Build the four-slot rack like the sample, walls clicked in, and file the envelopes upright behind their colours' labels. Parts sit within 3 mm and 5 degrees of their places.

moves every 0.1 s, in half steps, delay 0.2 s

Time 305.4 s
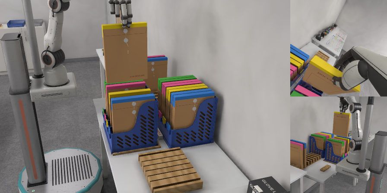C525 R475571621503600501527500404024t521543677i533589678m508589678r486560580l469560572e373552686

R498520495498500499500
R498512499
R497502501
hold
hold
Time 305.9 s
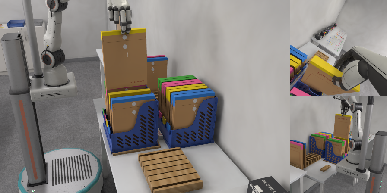C525 R475577617503600500527499404024t521543677i533589678m508589678r486560580l469560572e370551686

hold
hold
R496496505
hold
hold
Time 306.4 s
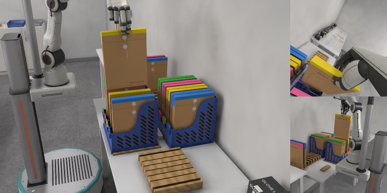C525 R475577617503600500527499404024t521543677i533589678m508589678r486560580l469560572e370551686

hold
R500502500
R503510499
R502516501498500499500
R499516502
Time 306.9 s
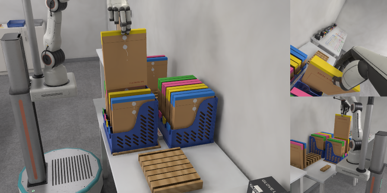C525 R475578617503600500527499404024t521543677i533589678m508589678r486560580l469560572e369551686

R497516501
R498516499
R499516497
R499516497
R498516499
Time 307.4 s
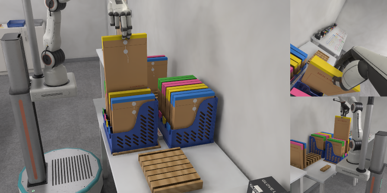C525 R476584617504600499527498404024t521543677i533589678m508589678r486560580l469560572e368551687

R497514501
R497514501
R497512501
R497506501
hold
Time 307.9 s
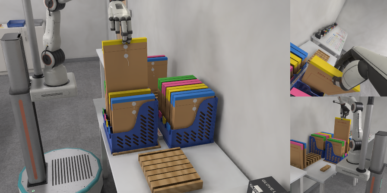C525 R476590617504600499527498404024t521543677i533589678m508589678r486560580l469560572e367551688

hold
hold
R499506502
R501520503
R503540503
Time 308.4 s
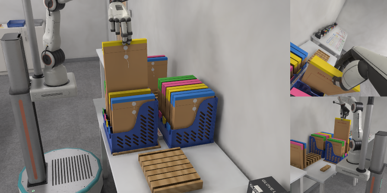C525 R476591616504600499527498404024t521543677i533589678m508589678r486560580l469560572e366550688

R503556503
R503570503
R505578504501500498500
R507580505
R506572502
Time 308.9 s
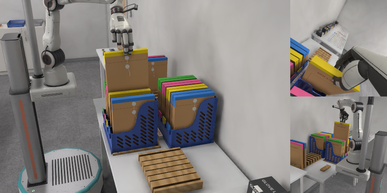C525 R477607617504600499527498404024t521543677i533589678m508589678r486560580l469560572e365550688

R503558503
R501550503
R499546502
R497548501
R495556502
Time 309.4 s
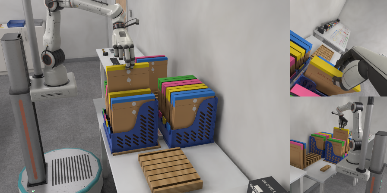C525 R479626618504600500527499404024t521543677i533589678m508589678r486560580l469560572e367551688

R493564502
R493570502
R495570502
R495562502
R496546500
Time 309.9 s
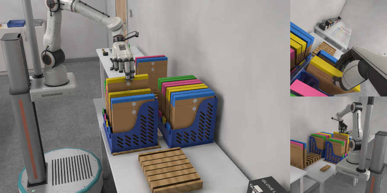C525 R478645618504600500527499404024t521543677i533589678m508589678r486560580l469560572e369551687

R496528500
R497514501
R497504501
hold
hold
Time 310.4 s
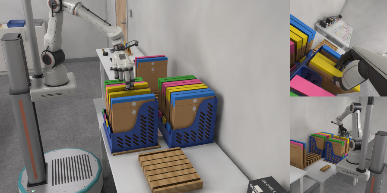C525 R478656618504600500527499404024t521543677i533589678m508589678r486560580l469560572e373552685

hold
hold
hold
hold
R497494501
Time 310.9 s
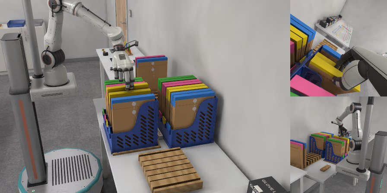C525 R478656618504600500527499404024t521543677i533589678m508589678r486560580l469560572e373552685

hold
R496494500
hold
R496492500
hold
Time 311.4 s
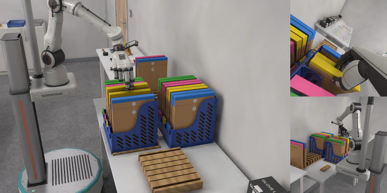C525 R477656618504600500527499404024t521543677i533589678m508589678r486560580l469560572e372552685

R497498501t501515496i499493498m500492497
Rt500505499i500498499m500497499
Rt500499500i500501500m500501500
Rt500499500i500501500m500501500
Rt500498500i500502500m500503500r500500501l500500501
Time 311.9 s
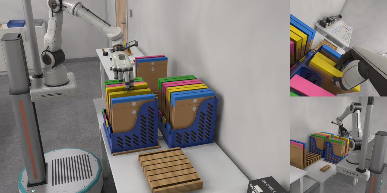C525 R477656618504600500527499404026t521542677i534589678m509590679r486560580l469560572e372552685

Rt500495500i500506500m500506500r500497504l500500504
Ri500505500r500497508l501497507
Rr500499506l501496508
Rr500499504
Rr500500503l500500502
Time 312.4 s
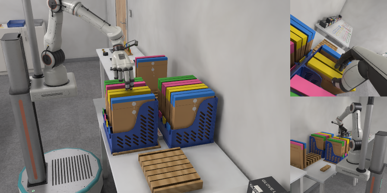C525 R477655618504600500527498404036t521538677i534595678m509595678r486557586l469558578e372552685

Rr500500503l501500503
Rr500500503
Rr500500503
Rr500500503l500500501
hold
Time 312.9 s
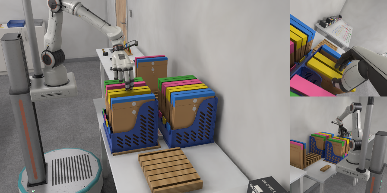C525 R477655618504600500527499404036t521538677i534595678m509596678r486557592l470556584e372552685

R500496500
R498482499
R499468504
R505462521
R512468541501500503500
R524474567500500504500
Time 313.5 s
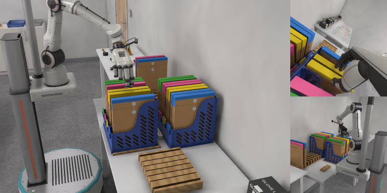C525 R478651618505600500527498404036t521538677i534595678m509596678r486557594l469556584e371552686

R532478589
R534486601501500503500
R534490603501500503500
R534494603501500503500
R535494605501500503500
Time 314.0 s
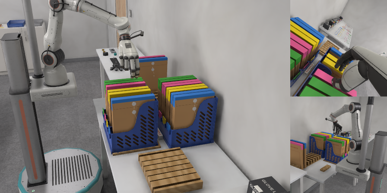C525 R485645640502600499526499404036t521538677i534595678m509596678r486557594l469556584e372551690

R533496605503500503500
R531498604503500503500
R531498604
R531498604501500503500
R530498606
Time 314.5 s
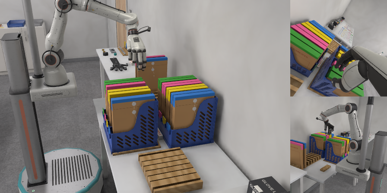C525 R495644669500600499526499403036t521538677i534595678m509596678r486557594l469556584e380554695

R530498606
R529498605
R527500604
R527500604502500501500
R525500604
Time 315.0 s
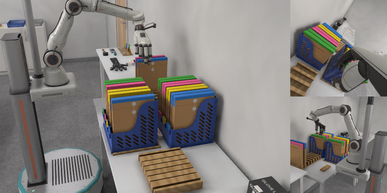C525 R503643698499600498525499403036t521538677i534595678m509596678r486557594l469556584e391559703

R523502603502498501500
R522502605
R522504605
R521506602
R520506606503498499500
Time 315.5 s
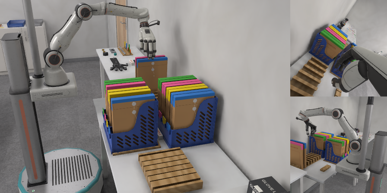C525 R510644727498600498526499403036t521538677i534595678m509596678r486557594l469556584e402568716

R518510603503498497500
R517516596503498497500
R515520585503498497500
R511518562
R505514536503498499500
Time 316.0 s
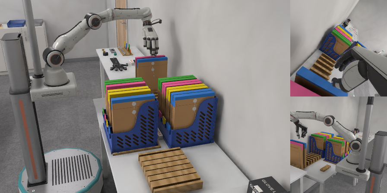C525 R516647756499600499526499404036t521538677i534595678m509596678r486557594l469556584e413586731

R503508514503498499500
hold
hold
hold
hold
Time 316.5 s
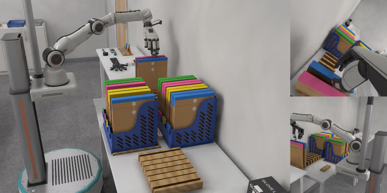C525 R517651764500600500527500404036t521538677i534595678m509596678r486557594l469556584e417596737

hold
R500498496
R500498494
R498498493
hold
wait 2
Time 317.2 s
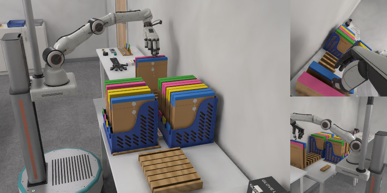C525 R517650763500600500527500404036t521538677i534595678m509596678r486557594l469556584e417595737

R494506498499500497500
R491514501
R491520501
R494522498
R497522497
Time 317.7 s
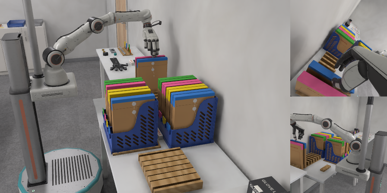C525 R517652763501600499527499404036t521538677i534595678m509596678r486557594l469556584e415593737

R499522497
R499522497
R499520497
R497510497
hold
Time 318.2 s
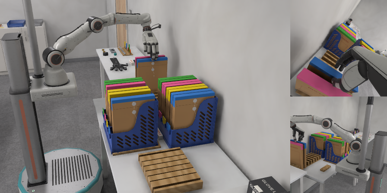C525 R516659763501600499527499404036t521538677i534595678m509596678r486557594l469556584e415593737

hold
Rt500503500i500497500m500496500
Rt500505500i500495500m500494500
Ri500495500m500494500
Rt500499500i500495500m500494500
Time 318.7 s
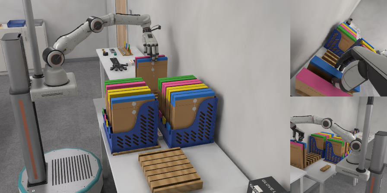C525 R516660763501600499528499404035t521539677i534595678m509595678r486557594l469556584e415592737

Ri500495500m500499499
R499498497t500504499i500499500m500498499
Rt501514497i499497499m500496498r500500497l501500498
Rt502521495i499494498m500491497r500500496l501501496
Rt502522494i499491497m500489496r500500496
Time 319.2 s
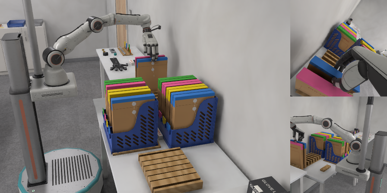C525 R516660763501600499527499404028t521539677i534588678m509589678r486557594l469556584e415593737

Ri499490497m500488496r500500496l501501496
Rr500500496l501501497
Rr500500496l500501497
Rr499501496l500500497
R499496497r499501496l500501497
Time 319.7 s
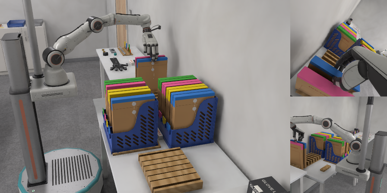C525 R516660763501600499527499404024t521543676i534588678m509588678r486557587l470557579e415593737

R499486497
R499472497r500501497l500501497
R500448496
R497430492t502521494r500502498
R495414485
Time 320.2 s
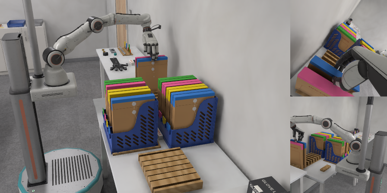C525 R516659764501600499527499404024t521543677i534588678m510588678r486558582l469559574e415593737

R497406475
R497408458500502500500m499488495r499502499
R493416444
R492422431500502500500
R492428420500502500500
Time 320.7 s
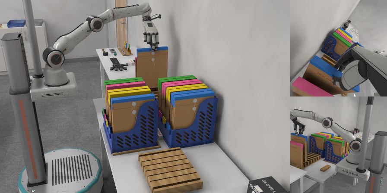C525 R516637759502600499527499404024t522542677i534588678m510588679r486560580l469559573e415590734

R490432415500504500500
R488434414
R487432416
R486430418
R486430420498502499500
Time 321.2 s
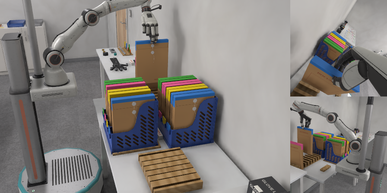C525 R514618738502600500525499403024t522542677i534588678m509588678r485561580l469559573e409577723

R484432419
R480436418
R479438415
R478440412
R476442412501500498500
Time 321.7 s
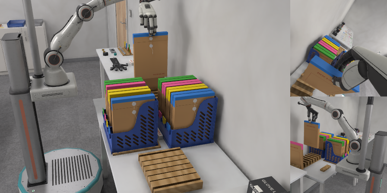C525 R511601716502600500524499403024t522542677i534588678m509588678r485561580l469559573e403569713

R475442414
R474440415
R474444417498500499500
R474448417
R471450412
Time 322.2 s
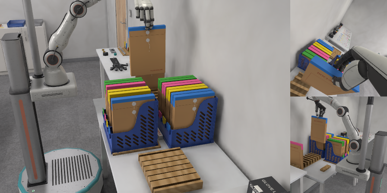C525 R505585692503600501524500403024t522542677i534588678m509588678r485561580l469559573e396562704

R471454408498498499500
R472460404
R471466401
R474474405
R475478403
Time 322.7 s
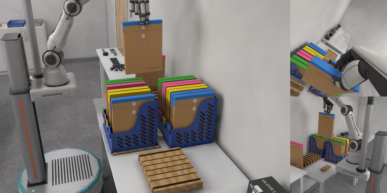C525 R498574668503600500525499403024t522542677i534588678m509588678r485561580l469559573e391558695

R474482405499500497500
R473484408
R470484405
R469484401
R468486398497500497500
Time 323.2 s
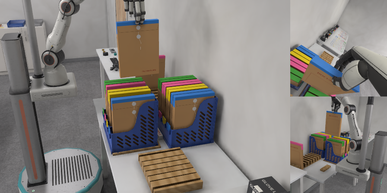C525 R491569641503600501526500403024t522542677i534588678m509588678r485561580l469559573e387557688

R466488397
R467494402
R473502413498498499500
R479514430
R484522447
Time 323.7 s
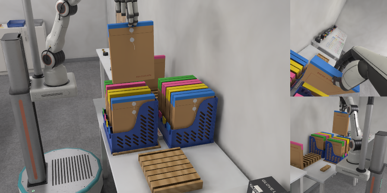C525 R483568613504600500526499403024t522542677i534588678m509588678r485561580l469559573e385557679

R489526468
R493524485
R497518497
R497512503
hold
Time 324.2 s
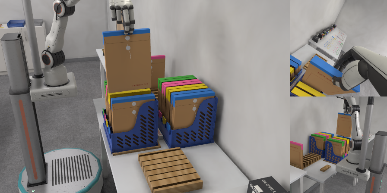C525 R480575599504600500527499404024t522542677i534588678m509588678r485561580l469559573e382557676

R499498504t502521494m499488494
hold
hold
hold
hold
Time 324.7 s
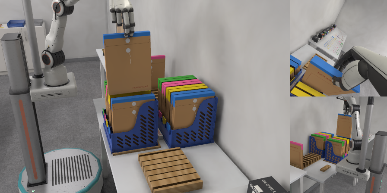C525 R480577599504600500527499404024t522542677i534588678m509588678r485561580l469559573e381556677

R494494504
R493492506
hold
hold
hold
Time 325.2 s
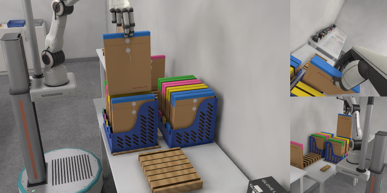C525 R480577599504600500527499404024t522542677i534588678m509588678r485561580l469559573e381556677

R499504502500498500500
R500512500
R501516498501498498500
R501514498501496498500
R501516498
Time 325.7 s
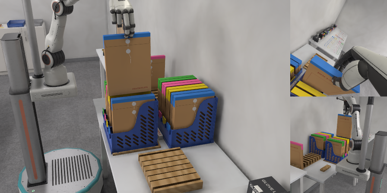C525 R480579599504600500528499404024t522542677i534588678m509588678r485561580l469559573e380556677

R501518498
R499516497
R496514499
R496516500
R497516501
